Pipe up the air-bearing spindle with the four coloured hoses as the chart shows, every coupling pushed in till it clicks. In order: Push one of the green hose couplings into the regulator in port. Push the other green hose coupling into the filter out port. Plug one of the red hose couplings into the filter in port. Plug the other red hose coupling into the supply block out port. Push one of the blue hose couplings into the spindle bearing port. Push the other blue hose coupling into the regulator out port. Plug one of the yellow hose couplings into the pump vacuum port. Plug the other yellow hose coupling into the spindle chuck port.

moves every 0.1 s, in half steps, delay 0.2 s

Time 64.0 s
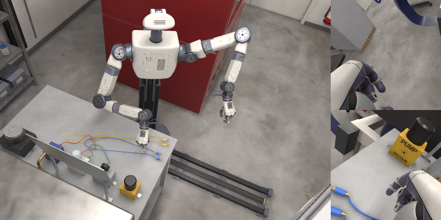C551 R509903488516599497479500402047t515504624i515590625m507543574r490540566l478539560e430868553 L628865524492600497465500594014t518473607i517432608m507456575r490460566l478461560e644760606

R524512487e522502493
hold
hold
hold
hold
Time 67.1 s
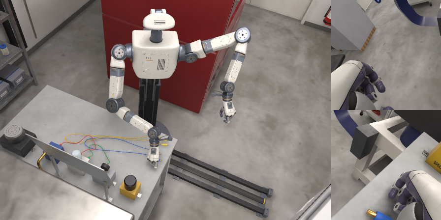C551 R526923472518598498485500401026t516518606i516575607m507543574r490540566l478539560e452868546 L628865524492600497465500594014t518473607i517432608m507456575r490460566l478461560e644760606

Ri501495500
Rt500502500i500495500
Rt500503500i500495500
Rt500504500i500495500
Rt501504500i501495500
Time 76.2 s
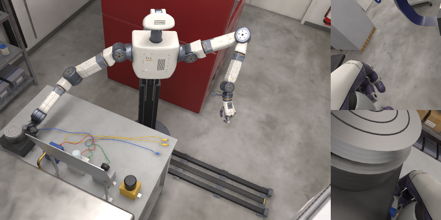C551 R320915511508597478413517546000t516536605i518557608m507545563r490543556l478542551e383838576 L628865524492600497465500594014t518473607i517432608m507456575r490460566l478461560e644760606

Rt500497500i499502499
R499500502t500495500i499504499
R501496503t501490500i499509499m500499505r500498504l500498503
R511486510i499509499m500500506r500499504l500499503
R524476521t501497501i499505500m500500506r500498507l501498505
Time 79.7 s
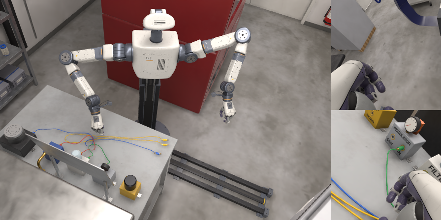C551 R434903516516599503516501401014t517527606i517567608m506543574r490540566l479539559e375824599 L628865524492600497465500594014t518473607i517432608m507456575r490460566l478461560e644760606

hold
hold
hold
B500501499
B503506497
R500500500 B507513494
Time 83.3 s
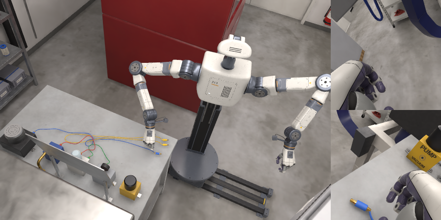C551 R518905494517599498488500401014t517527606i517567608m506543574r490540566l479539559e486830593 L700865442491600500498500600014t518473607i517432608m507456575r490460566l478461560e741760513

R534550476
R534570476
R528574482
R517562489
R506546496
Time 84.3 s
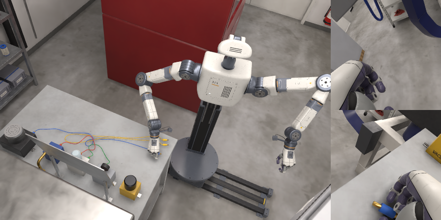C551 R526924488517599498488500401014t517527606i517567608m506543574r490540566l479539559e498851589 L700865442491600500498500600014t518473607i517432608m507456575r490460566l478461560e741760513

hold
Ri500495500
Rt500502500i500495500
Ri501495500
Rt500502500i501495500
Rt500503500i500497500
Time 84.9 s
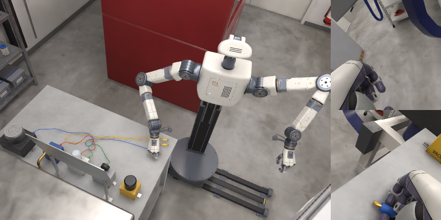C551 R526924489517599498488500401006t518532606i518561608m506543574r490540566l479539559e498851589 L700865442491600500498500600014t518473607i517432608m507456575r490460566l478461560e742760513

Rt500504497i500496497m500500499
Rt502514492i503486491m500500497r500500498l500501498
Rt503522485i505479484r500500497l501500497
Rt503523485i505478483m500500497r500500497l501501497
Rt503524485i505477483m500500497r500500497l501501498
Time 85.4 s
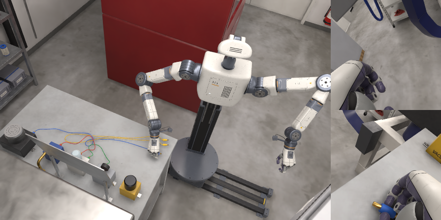C551 R526924489517599498488500401002t518534605i518557607m506543573r490540565l478539559e498851589 L700865442491600500498500600014t518473607i517432608m507456575r490460566l478461560e742760513

Rm500500497r500500497l501501498
Rm500500497r500500497l500500498
Ri505476482m500500497r500500497l500500498
hold
R496490499m500500497r500501497l500501498
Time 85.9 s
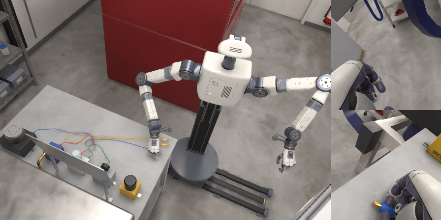C551 R526924489517599498488500401000t518536605i519557608m506544568r490540561l479540554e498851589 L700865442491600500498500600014t518473607i517432608m507456575r490460566l478461560e742760513

R490472499
R472452494501512498500
R450442491502532494500m500501498r500501499l500501499
R434448487505552493500
R429458485505562493500
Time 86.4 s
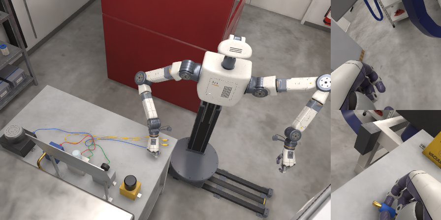C551 R524919488517599498486500401000t518535605i519557608m507544564r490541557l479541552e496848590 L700865442491600500498500600014t518473607i517432608m507456575r490460566l478461560e741760513

R433472487503566492500i506476481r499501499
R437480486501566492500
R439486487501566492500
R439486487501566492500
R439490487501566492500e532544471
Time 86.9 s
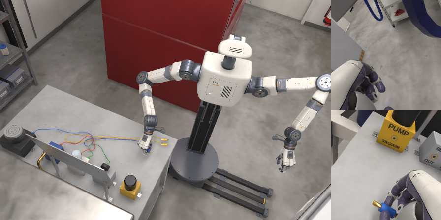C551 R508910485521597491442505419000t518535605i518557608m507545563r490542556l478542551e500853592 L700865442491600500498500600014t518473607i517432608m507456575r490460566l478461560e742760513

R440492485498566493500e530542462
R440494485498566493500
R440494485498566493500
R440496483496566492500
R441498481496564494500
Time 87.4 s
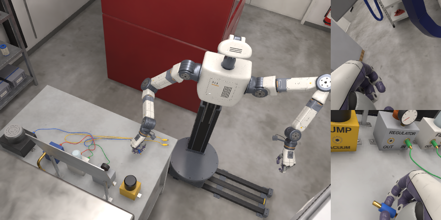C551 R494907481520596479409510460000t518535605i518557608m507545563r490542556l478542551e508864585 L700865442491600500498500600014t518473607i517432608m507456575r490460566l478461560e741760513

R437500480495566496500
R433500479495566496500e520518426
R429504473493564495500e513510420
R423506464492560497500
R431512461494544498500
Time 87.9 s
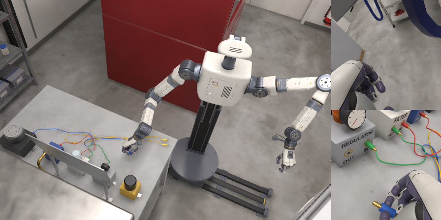C551 R479907476510594467402515512000t518535605i518557608m507545563r490542556l478542551e515871570 L700865442491600500498500600014t518473607i517432608m507456575r490460566l478461560e741760513

R448512462498524499500
R470510472
hold
R497502497
hold
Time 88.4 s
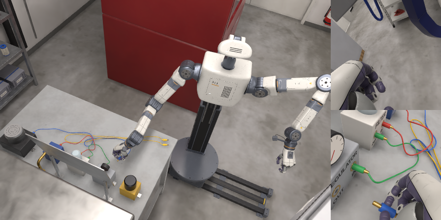C551 R464909467501592462411518541000t518535605i518557608m507545563r490542556l478542551e516870553 L700865441491600500498500600014t518473607i517432608m507456575r490460566l478461560e742760513

hold
R496504492505498498500
R493508485512496496500
R485514469520494492500
R481520457525494490500
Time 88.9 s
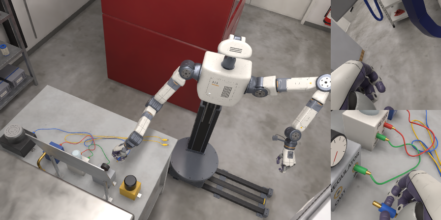C551 R464909467501593463410518541000t518535605i518557608m507545563r490542556l478542551e516870552 L700865442491600500498500600014t518473607i517432608m507456575r490460566l478461560e742760513

R476520447520494490500
R477518445515496495500
R479510457507498498500
R487504470
R493500485t503523486i506476480r500501500
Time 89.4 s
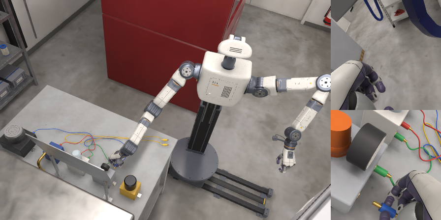C551 R460914457509597478410517539000t518535605i518557608m507545563r490542556l478542551e514862534 L700865441491600500498500600014t518473607i517432608m507456575r490460566l478461560e742760513

R495500490
R495498490
R498500489
R499500485
R498500480
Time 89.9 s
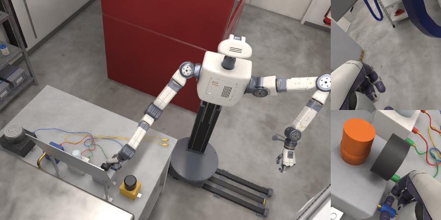C551 R458914452509597479410517539000t518535605i519557608m507545563r490543556l478542551e514858527 L700865442491600500498500600014t518473607i517432608m507456575r490460566l478461560e742760513

R497498471
R497498465
R499496466
R499496466t505523484i506476481
R501496468
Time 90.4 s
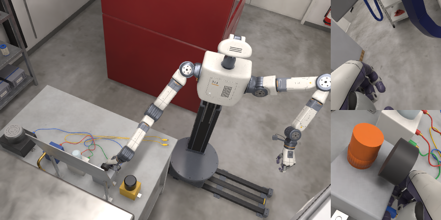C551 R457914450509597480410517540000t517536605i518557608m507545563r490543556l478542551e514855523 L700864442491600499498500600014t518473607i517432608m507456575r490460566l478461560e741760513

hold
hold
R502498488
R503500499
R503500503
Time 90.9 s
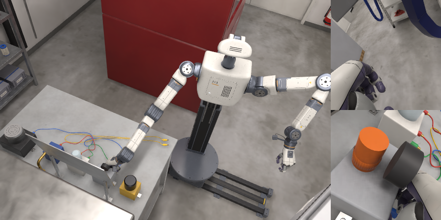C551 R456914449509597480410517541000t516536605i518558608m507545563r490543556l478542551e514854521 L700864442491600499498500600014t518473607i517432608m507456575r490460566l478461560e742760513

R502500505
R502500505
hold
hold
Rt502519489i504481487
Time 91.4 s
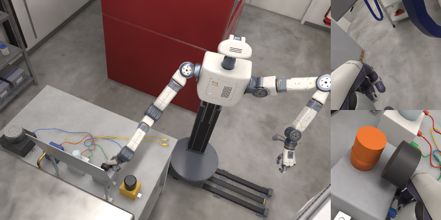C551 R456914449509597479410517539000t518536605i518557608m507545563r490543556l478542551e514856524 L700865442491600500498500600014t518473607i517432608m507456575r490460566l478461560e742760513

R502500501t500507497i501493497
Rt500499500i500501500
Rt500497501i499503500
R501500503t501495501i500504499
R501496503t499484500i498517498m500499505r500498503l501498502
R508486513t497479506i497528508m500498507r500497504l500499503
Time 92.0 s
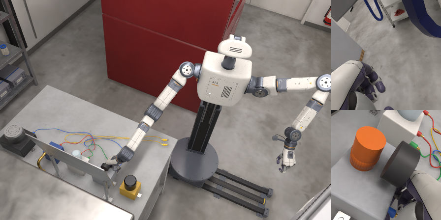C551 R456914449509597479410517539004t518533606i518560608m507545563r490543556l478542551e514856523 L700865442491600500498500600014t518473607i517432608m507456575r490460566l478461560e742760513

R520474528500498500500t498480514i498522516m500498507r500498506l500498506
R541462551500488500500t499485515m500500506l500500504e490544583
R560454570499476502500i500505508m500501504l500500502e488548612
R576458578501460503500i500502502m500501503r500500502l500500502e488544629
R582464575501446504500t499499501r500500502
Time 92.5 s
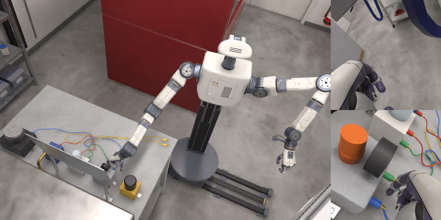C551 R461909456510597479408517535044t516507621i515588623m507543572r490540562l478540557e513860531 L700865441491600500498500600014t518473607i517432608m507456575r490460566l478461560e742760513

R580476567501438504500t499499501r500500502
R576482561501436504500r500500502l501500501
R571488557501436504500
R570490554501434504500
R569492552499434504500l500499501
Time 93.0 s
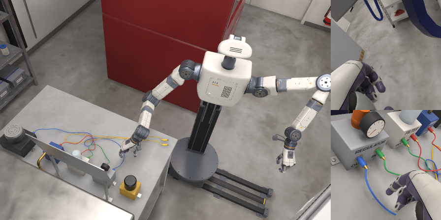C551 R480902473513598485401512492048t515504624i515590625m507543574r490540565l478540559e510867561 L700865442491600500498500600014t518473607i517432608m507456575r490460566l478461560e742760513

R567494551497436503500e475462600
R567496549497436503500
R566498549497436503500
R566500549497434503500
R566500549496436501500
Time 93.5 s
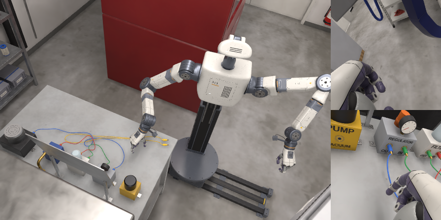C551 R496900486515598491418508443048t515504624i515590625m507543574r490540566l478539560e505861585 L700865442491600500498500600014t518473607i517432608m507456575r490460566l478461560e741760513

R567502549496436501500
R567502549496436501500
R568506547495436502500
R570508548496436501500
R573512551494438500500
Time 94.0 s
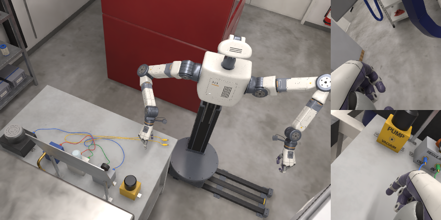C551 R511901498516599497458504409048t515504624i515590625m507543574r490540566l478539560e500846602 L700865442491600500498500600014t518473607i517432608m507456575r490460566l478461560e741760513

R571514551494446498500
R561518543496462499500
R542520530498480499500
R522516516
hold
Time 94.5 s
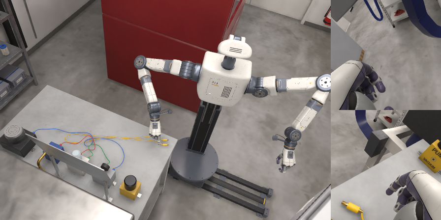C551 R527904509517599500499500400048t515504624i515590625m507543574r490540566l478539560e494831608 L700865442491600500498500600014t518473607i517432608m507456575r490460566l478461560e741760513

R502502501
R500500500
hold
R506502494
R517506481
R529518466503502499500
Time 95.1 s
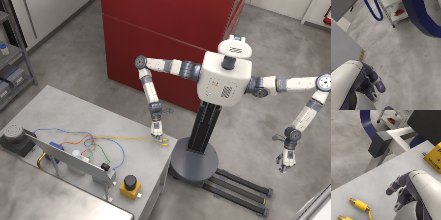C551 R529905510517599500501500400048t515504624i515590625m507543574r490540566l478539560e495832609 L700865442491600500498500600014t518473607i517432608m507456575r490460566l478461560e741760513

R536536453
R536550453
R527554467
R517546483
R506534494
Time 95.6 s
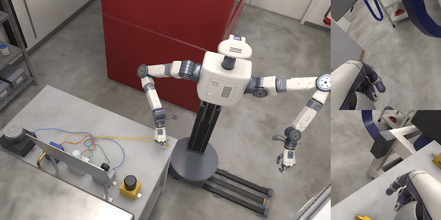C551 R536913502517598501500501400048t515504624i515590625m507543574r490540566l478539560e499845603 L700865442491600500498500600014t518473607i517432608m507456575r490460566l478461560e741760513

R503520499
hold
hold
hold
R500504500t500501498i500497496
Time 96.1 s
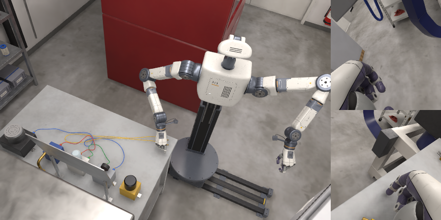C551 R538919501517598501500501400048t515504624i515590625m507543574r490540566l478539560e503852601 L700865442491600500498500600014t518473607i517432608m507456575r490460566l478461560e741760513

R500508500t500505492i500495492
R500514500i500495492
R500514500t500503494i500496493
R500514500t500505491i500496492
R500514500t500505492i500496493
R500512500t501505493i501496495
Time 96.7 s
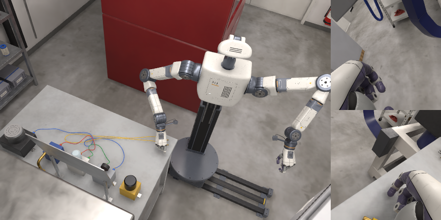C551 R538921501517598501500501400039t515509616i515583615m507543574r490540566l478539560e504853601 L700865442491600500498500600014t518473607i517432608m507456575r490460566l478461560e741760513

R500510500t501504496i501495498
R498508499t501505498
Rt500504499i500495500
R500504500t500505500i500495500
Ri501495500
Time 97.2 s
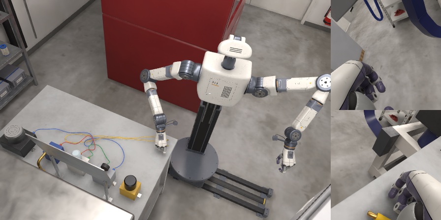C551 R538923501517598501500501400027t516517607i516575608m507543574r490540566l478539560e505854600 L700865442491600500498500600014t518473607i517432608m507456575r490460566l478461560e741760513

Rt501503500i501495500
R500500500t501502500i501495500
Ri500495500
Rt500503500i500495500
Rt500504500i500495500
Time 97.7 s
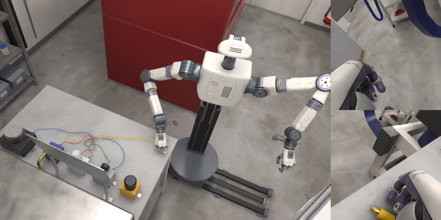C551 R538924501517598501500501400018t517523607i517568608m507543574r490540566l478539560e505854601 L700865442491600500498500600014t518473607i517432608m507456575r490460566l478461560e741760513

Rt501505500i501495500
Rt501504500i501495500
Rt501504500i501495500
Rt500504500i500495500
Rt499504500i500495500
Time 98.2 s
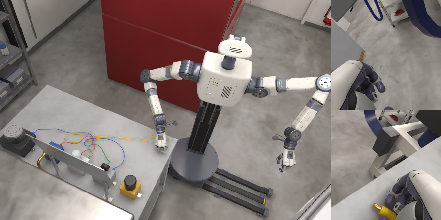C551 R538924501517598501500501400009t518528607i518560608m507543574r490540566l478539560e505854601 L700865442491600500498500600014t518473607i517432608m507456575r490460566l478461560e741760513

Rt500500499i500499499
Rt501509495i502490494m500500499r500500499l501501498
Rt502520488i504482486m500500497r500500497
Rt503526484i505478482l501500497
Rt503524485m500500497r500500497l501500497
